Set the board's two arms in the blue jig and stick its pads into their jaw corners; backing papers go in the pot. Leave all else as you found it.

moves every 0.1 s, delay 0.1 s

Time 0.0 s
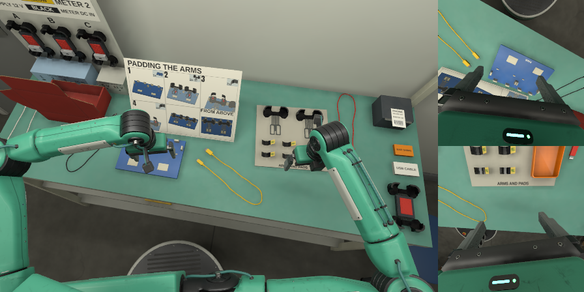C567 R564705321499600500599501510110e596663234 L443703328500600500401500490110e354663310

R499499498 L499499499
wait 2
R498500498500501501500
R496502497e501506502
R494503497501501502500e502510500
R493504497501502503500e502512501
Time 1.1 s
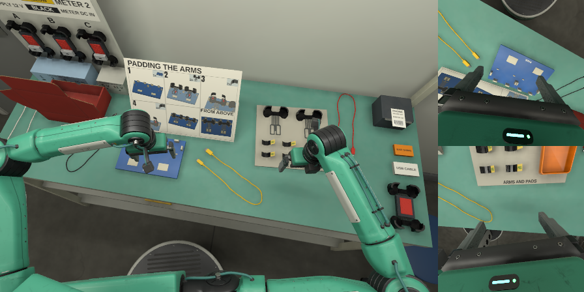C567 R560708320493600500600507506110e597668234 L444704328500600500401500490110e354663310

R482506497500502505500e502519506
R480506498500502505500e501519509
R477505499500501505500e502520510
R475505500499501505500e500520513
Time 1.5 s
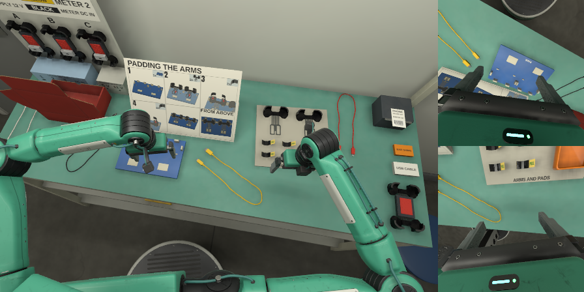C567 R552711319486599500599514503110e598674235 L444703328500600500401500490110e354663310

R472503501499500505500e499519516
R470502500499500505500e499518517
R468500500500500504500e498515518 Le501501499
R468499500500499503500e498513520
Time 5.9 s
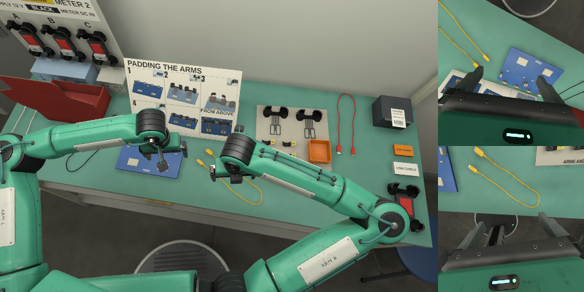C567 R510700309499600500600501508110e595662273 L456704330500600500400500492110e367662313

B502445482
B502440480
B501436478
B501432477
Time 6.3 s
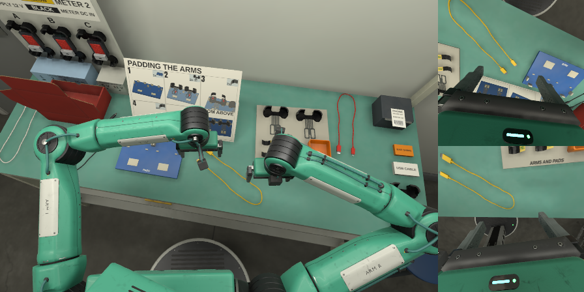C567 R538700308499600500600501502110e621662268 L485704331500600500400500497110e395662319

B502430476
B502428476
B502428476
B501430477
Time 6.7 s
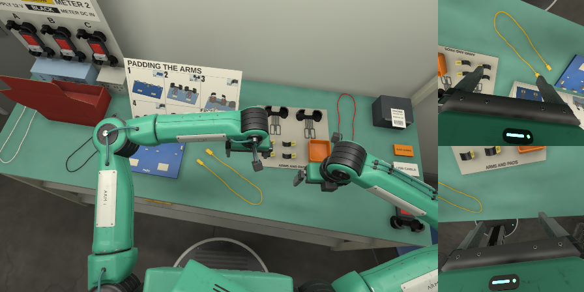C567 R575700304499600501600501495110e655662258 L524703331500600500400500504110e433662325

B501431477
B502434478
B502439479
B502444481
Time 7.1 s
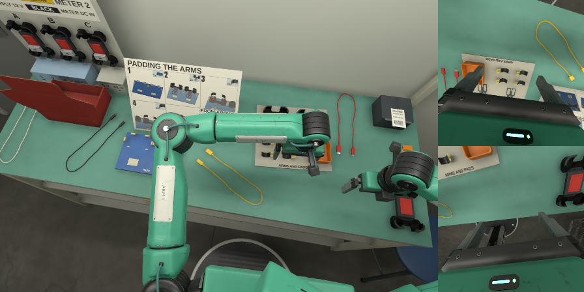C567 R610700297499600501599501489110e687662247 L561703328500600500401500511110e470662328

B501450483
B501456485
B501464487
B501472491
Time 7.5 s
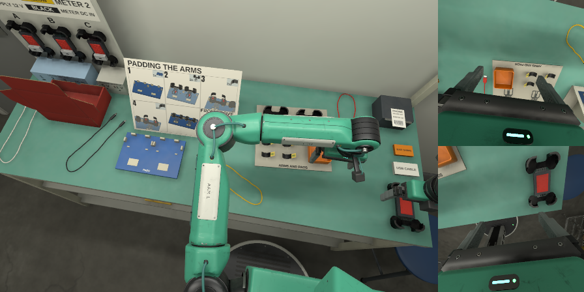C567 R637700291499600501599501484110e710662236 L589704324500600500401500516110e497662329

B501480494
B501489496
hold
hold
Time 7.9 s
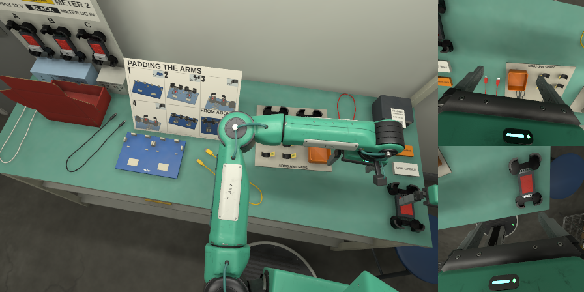C567 R648700288499600501598501482110e720662232 L601704322500600500402500518110e509662329

hold
hold
hold
L499500502500498500460
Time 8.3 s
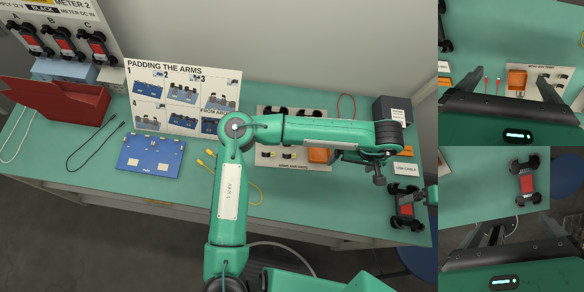C567 R647700288499600501598501481110e720662232 L600703322500600500402500518110e509662329

L497501507500495500460
L495503514500490500460
L495505519500486500460
L496507523500483500461
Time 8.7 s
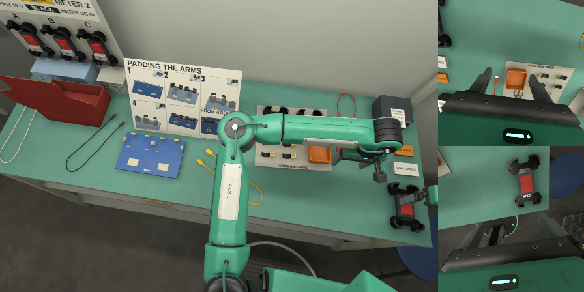C567 R647700288499600501598501481110e720662232 L600704325500600500401500511069e508662329

L496508525500481500500
L495507525500480500500
L494507525501481500500
L495507526501481499500
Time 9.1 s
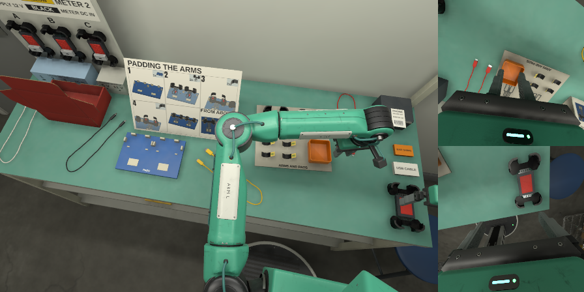C567 R647700288499600501598501481110e720662232 L598708336500600499401500484030e507664330

L495507526501481499500
L495507526500481500500
L495507525500481500500
L495507525500481500500
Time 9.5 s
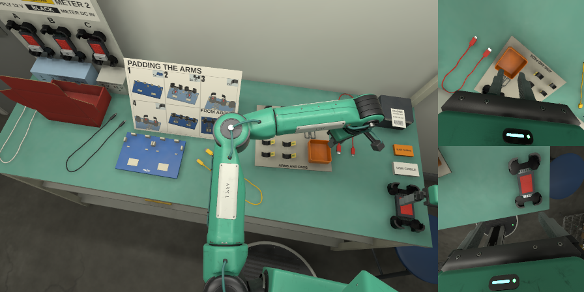C567 R647700288499600501598501481110e720662232 L596711347500600500410500457030e505666330

L495507526501480500500
L495508526501481500500
L495507525501481500500
L495507525500481500500
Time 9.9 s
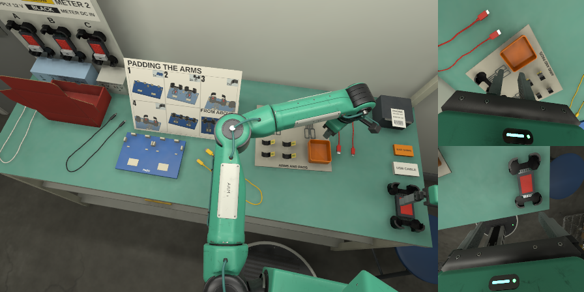C567 R647700288499600501598501481110e720662232 L594715358500600500425500433030e506668331

L495507526500481500500
L495507526501481500500
L495507525501481500500
L495507525501481500500
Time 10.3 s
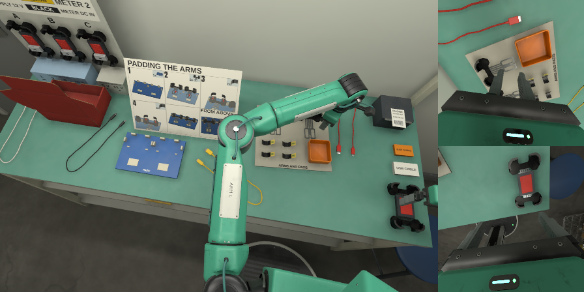C567 R647700288499600501598501481110e720662232 L592718369500600500447500415030e508669331

L495507525500481500500
L495507526500481500500
L495508525501481500500
L495509522501481500500
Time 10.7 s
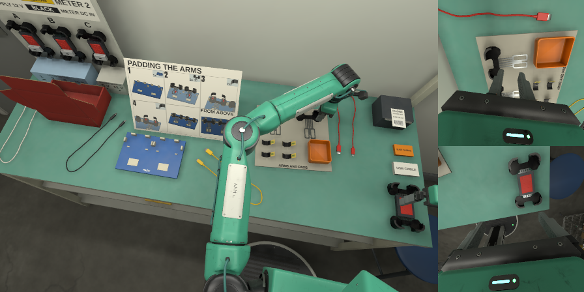C567 R647700288499600501598501481110e720662232 L590721380500600499473499404030e512671331

L496512519501482500500
L497518516501487500500
L498523511501493499500
L497521506
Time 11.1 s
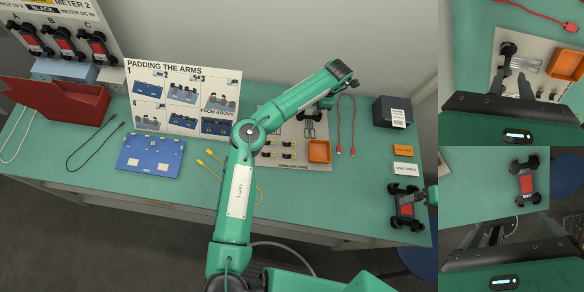C567 R647700288499600501598501481110e720662232 L589727389500600499497499400030e517675330

L497516502
L498508499
hold
L499499499500500500500
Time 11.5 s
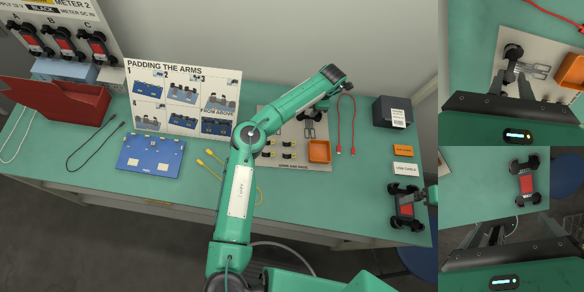C567 R647700288499600501598501481110e720662232 L589735391500600500500500400030e517679330

hold
hold
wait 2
L499499498
L498498498
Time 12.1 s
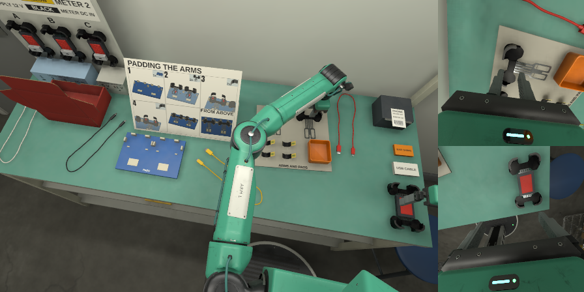C567 R647700288499600501598501481110e720662232 L589735391500600500500500400030e518679330

L498498498
hold
hold
hold
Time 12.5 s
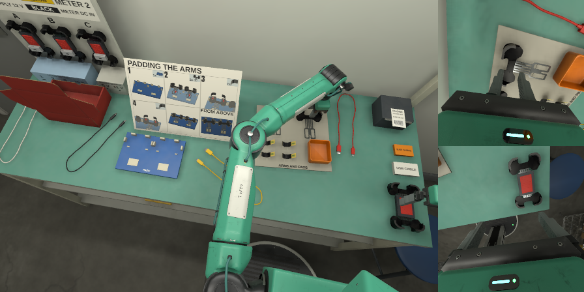C567 R647700288499600501598501481110e720662232 L588734391500600500500500400030e517679331

L499503499500501500500
L499508499500502500500
L500514500500503500500
L500517500500503500500
L500516499
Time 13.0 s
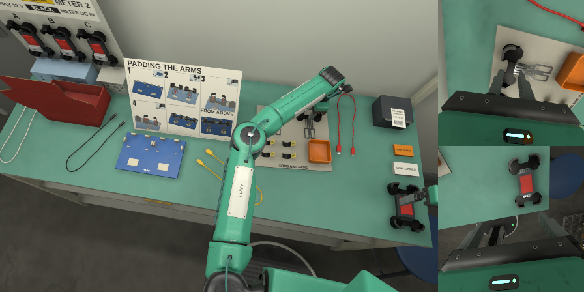C567 R647700288499600501598501481110e720662232 L589738391500600500497500400030e518680330

L499513499
L499509499
L499506499
L499503499
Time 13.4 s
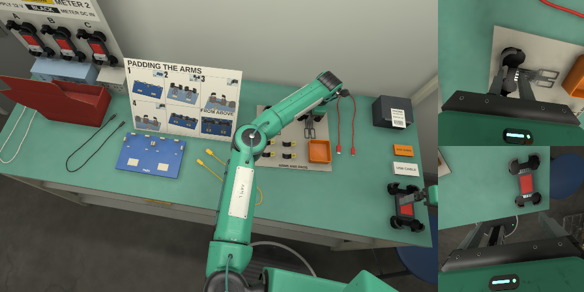C567 R647700288499600501598501481110e720662232 L589744391500600500496500400030e518684330

hold
L499500499500500500470
hold
hold
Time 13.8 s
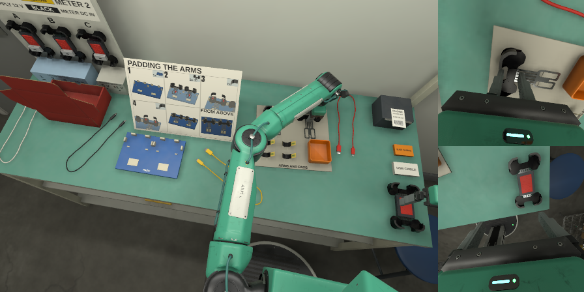C567 R647700288499600501598501481110e720662232 L589745391500600500496500400022e519684330

hold
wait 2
L498494499
L498488499
L499479499
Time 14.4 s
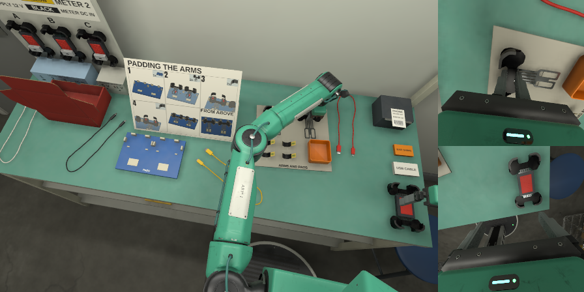C567 R647700288499600501598501481110e720662232 L589744391500600500496500400017e519684330

L499472498
L496461497500501500500
L491454495
L480455489500501500500
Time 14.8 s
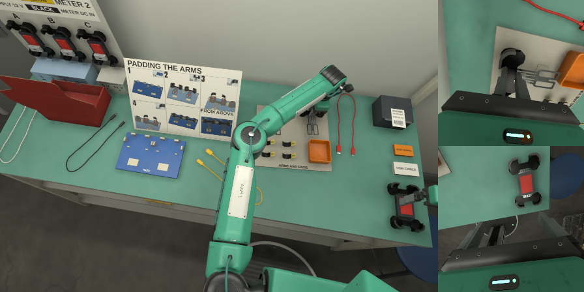C567 R647700288499600501598501481110e720662232 L589733391500600500495500400017e517678330

L469461482
L460467479
L456472479499501500500e451483498
L453477481
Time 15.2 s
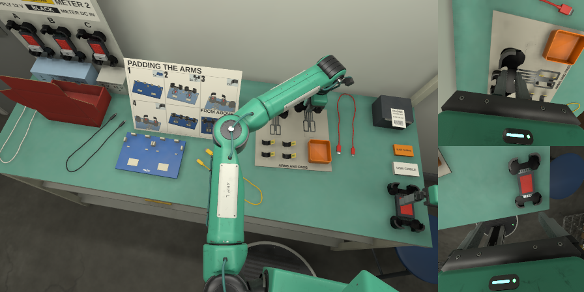C567 R647700288499600501598501481110e720662232 L578716384500600501494501400017e501669331

L451481483499501500500
L448485484
L447488485499501500500
L446490487
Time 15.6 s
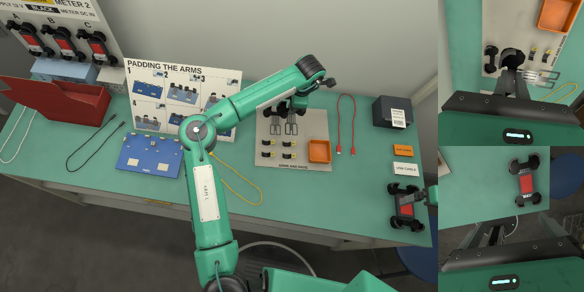C567 R647700288499600501598501481110e720662231 L558708377500600501492501400017e479664328

L446492488
L446494489
L445496490499501500500
L445497491
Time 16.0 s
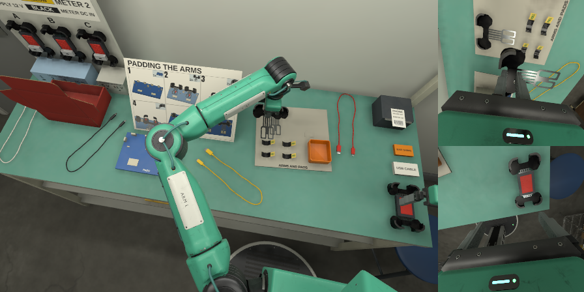C567 R647700288499600501598501481110e720662231 L536705371500600500492500400017e459664320

L445498492500501501500
R499499499 L446499492500501501500e463503476
L446500492e465503475
L446500493500501500500
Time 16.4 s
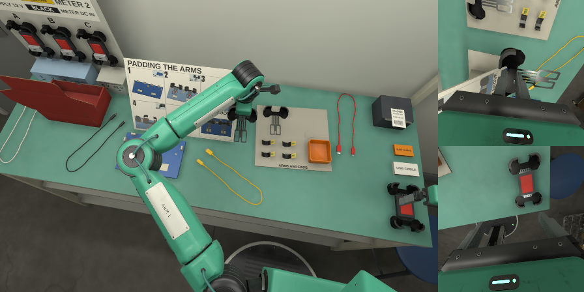C567 R647700288499600501598501481110e720662232 L513704367500600500490500401017e442667310

L446501494
L446503494499501500500
L446504494
L446504494500501501500
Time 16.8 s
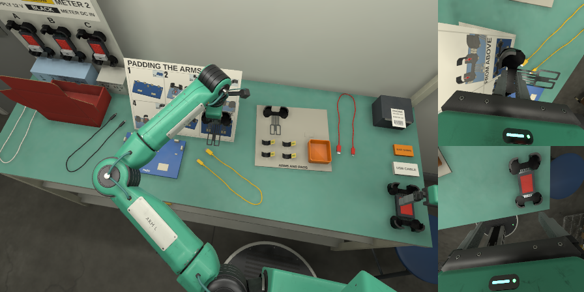C567 R647700288499600501598501481110e720662232 L490705364500600500489500401017e428670298

L446504494
L447505495500501500500
L447507496
L447508496e484505475
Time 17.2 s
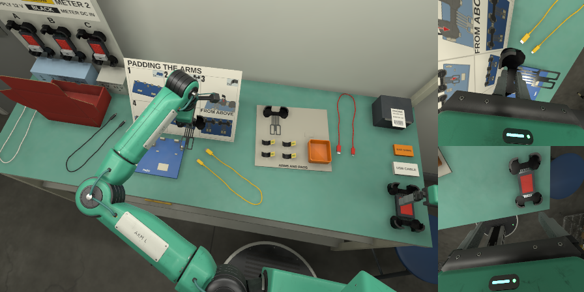C567 R647700288499600501598501481110e720662232 L467708362500600500487500401017e418674286

L447508497500501501500e486503476
L447509497
L447511497
L448514498500501500500
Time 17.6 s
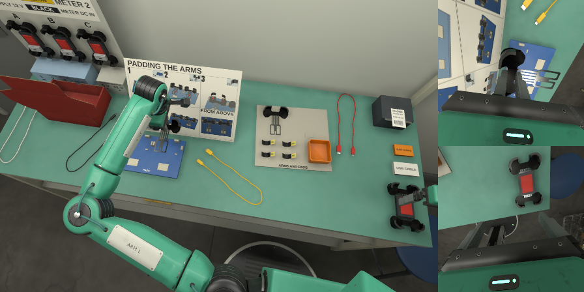C567 R647700288499600501598501481110e720662232 L445712360500600500486500401017e412676276

L450516499
L453521500
L458525500
L470529500501501501500
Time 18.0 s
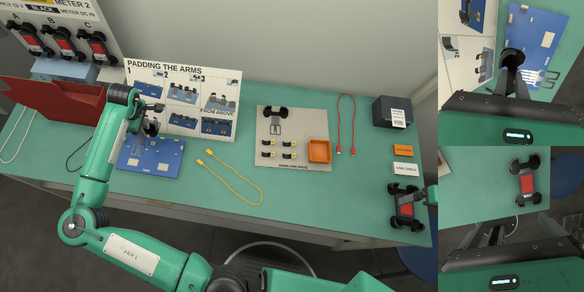C567 R647700288499600501598501481110e720662232 L423720359501600499485499401017e409679269

L482529499
L493524499
L499516499
L501507499
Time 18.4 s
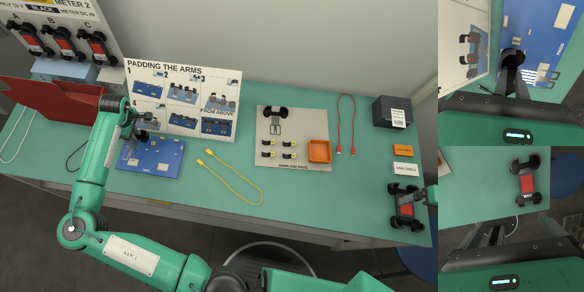C567 R647700288499600501598501481110e720662232 L414732359500600500484500401017e408681267

hold
L501499499
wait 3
L502498499
L503498499
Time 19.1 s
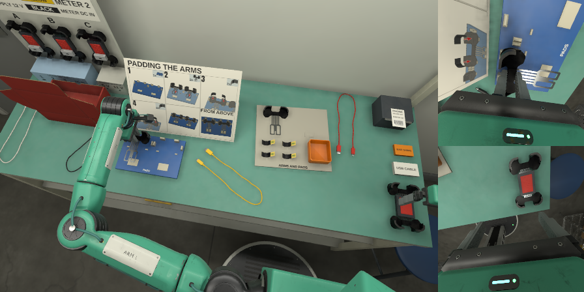C567 R647700288499600501598501481110e720662232 L414734359500600500484500401017e408681267

hold
hold
hold
L499503498
L498508497500500499500
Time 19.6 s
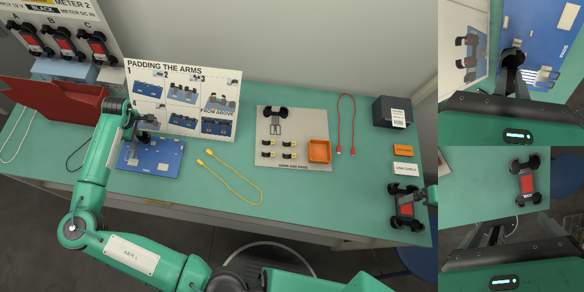C567 R647700288499600501598501481110e720662232 L414734359500600500484500401017e408681267

L498511496
L499512497
L500512498
L500510499
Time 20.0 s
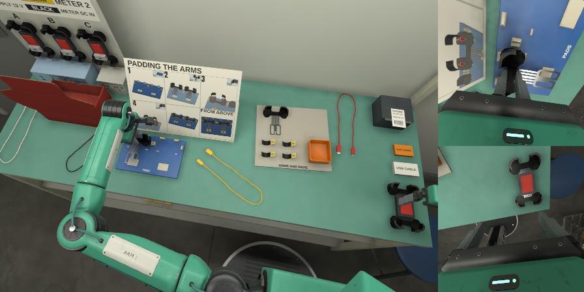C567 R647700288499600501598501481110e720662232 L413739359501600500484500401017e408682266

L501508499
L501507499
L501504499
hold
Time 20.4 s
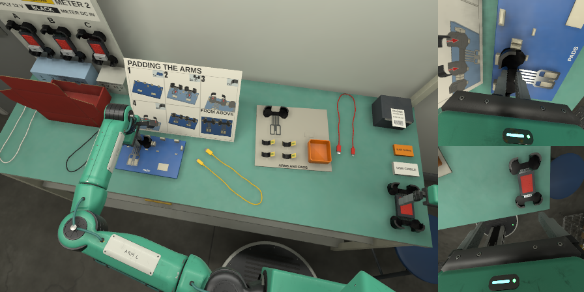C567 R647700288499600501598501481110e720662232 L413743359501600500484500401017e408683266

hold
L500499499500500500513
hold
hold
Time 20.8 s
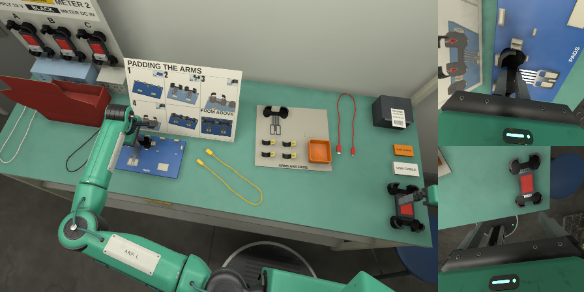C567 R647700288499600501598501481110e720662232 L413744359500600500484500401025e408683266

hold
L501496499
L501492499
L501485499
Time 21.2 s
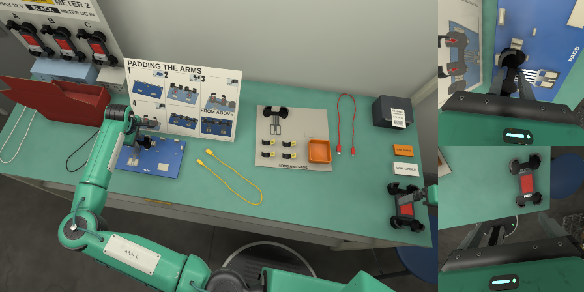C567 R647700288499600501598501481110e720662232 L413743359500600500484500401030e408683266

L500479499
L500478499
L500482499
L501488499
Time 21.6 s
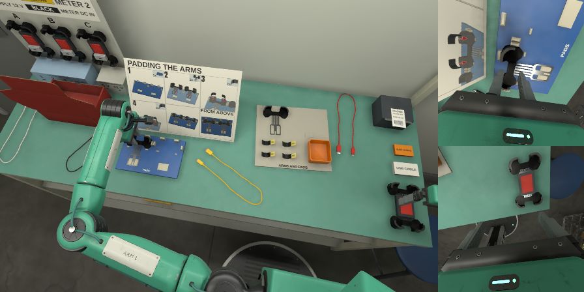C567 R647700288499600501598501481110e720662232 L413735358500600500484500401030e408682266

hold
hold
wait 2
L501492499
L502484499500499500500
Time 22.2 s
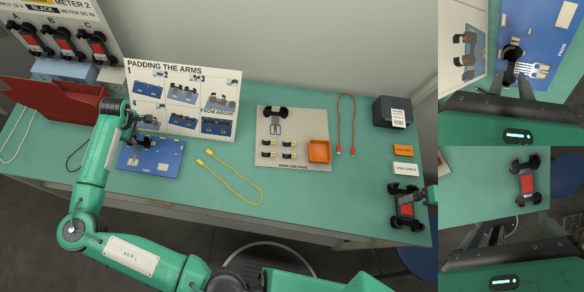C567 R647700288499600501598501481110e720662232 L413734359500600500484500401030e408682266

L508472500
L517463500500499500500e504492507
L530460500500499500500e505490510
L541464500
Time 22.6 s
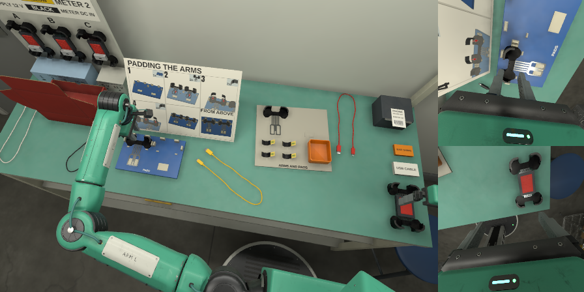C567 R647700288499600501598501481110e720662232 L417724359501600500485500401030e408680267

L548470500500499501500
L551475501500498501500
L552480501500498500500
L553483501
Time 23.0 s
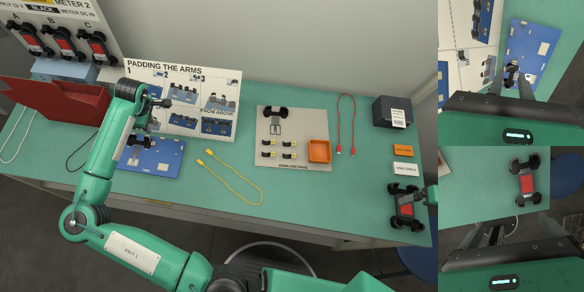C567 R647700288499600501598501481110e720662232 L435711360500600500488500401030e411677273

L554487501500499499500
L555489501500498500500e516489525
L555491502
L555491503500499500500
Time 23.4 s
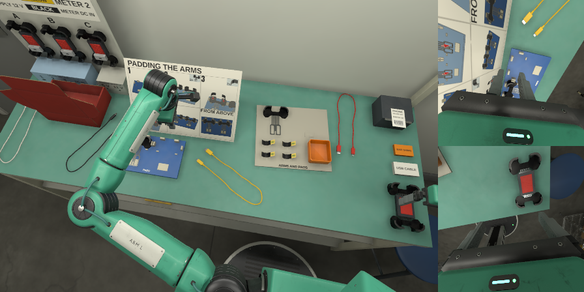C567 R647700288499600501598501481110e720662232 L458705361500600500490500401030e416674282

L555493503500499499500
L556495504500498499500
L555496505e528489530
L555498506500499500500
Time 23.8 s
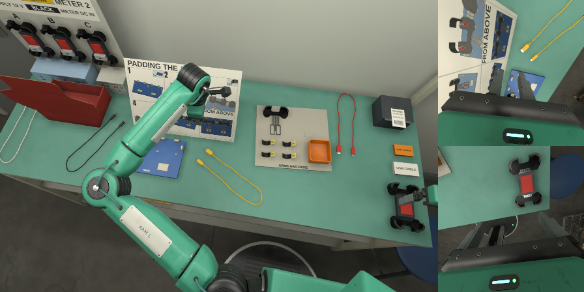C567 R647700288499600501598501481110e720662232 L481702364500600500492500400030e425670294

L555499507500499500500
L554502507500498500500
L554504509
L553506510
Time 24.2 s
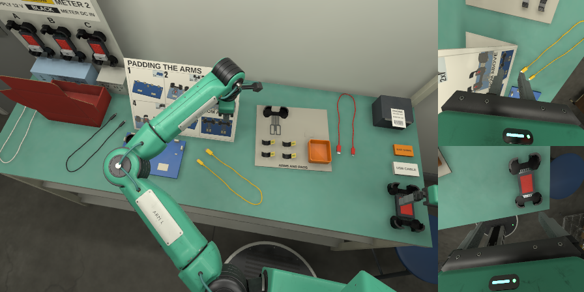C567 R647700288499600501598501481110e720662232 L505702368499600499494499400030e438667307

L553507512501499499500
L552510514501498499500e543497524
L550514516e545501523
L548516519500499500500e547504521
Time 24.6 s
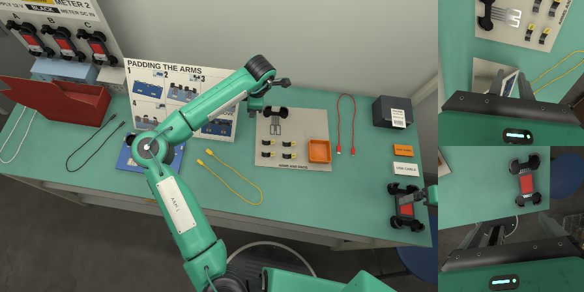C567 R647700288499600501598501481110e720662232 L527706374500600500496500400030e455666318

L544521522500499500500
L539525525501498500500
L532531527
L525534527501499500500
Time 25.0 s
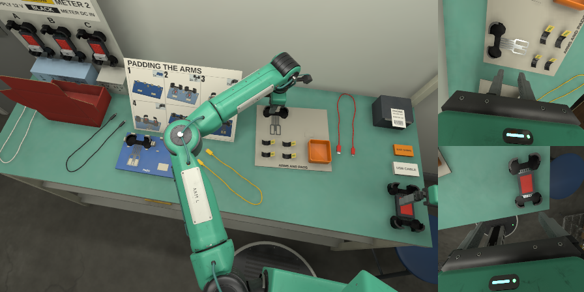C567 R647700288499600501598501481110e720662232 L546715384500600499498499400030e474668327

L516535521
L508533512
L502527505501500499500
L499518501
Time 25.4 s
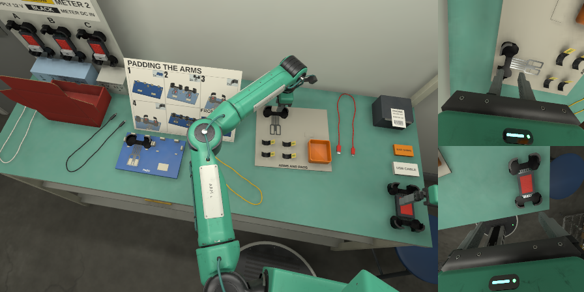C567 R647700288499600501598501481110e720662232 L555729393499600499499499400030e486676330

L498509499
hold
hold
hold
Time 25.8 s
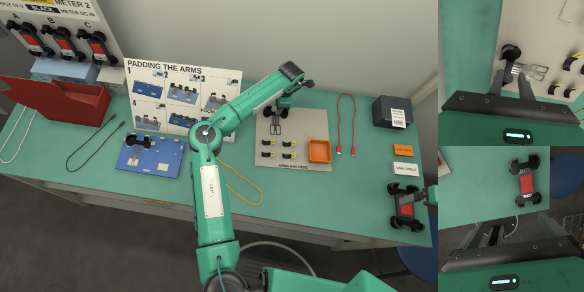C567 R647700288499600501598501481110e720662232 L555735394500600500499500400030e486678330

hold
hold
L497499499
hold
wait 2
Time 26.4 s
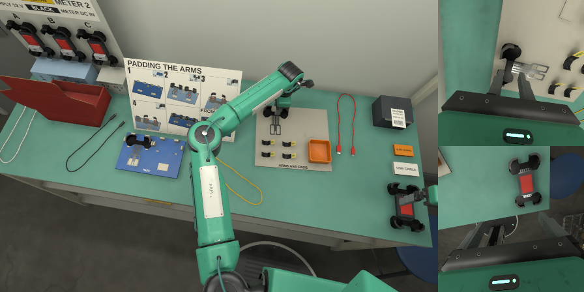C567 R647700288499600501598501481110e720662232 L554735394500600500499500400030e486678330

L499503500500501500500
L500508501500502500500
L500514502500504500500
L500517502501504500500
L499516501
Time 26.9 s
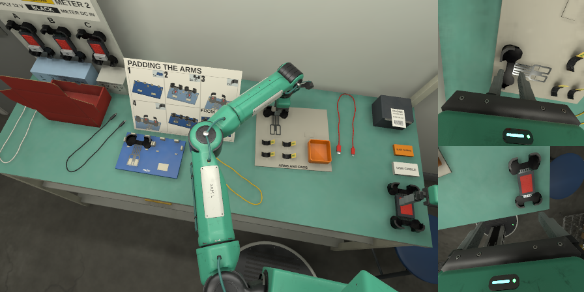C567 R647700288499600501598501481110e720662232 L554738394500600500496500400030e487680331

L499513500500501499500
L499510499
L499507499
hold
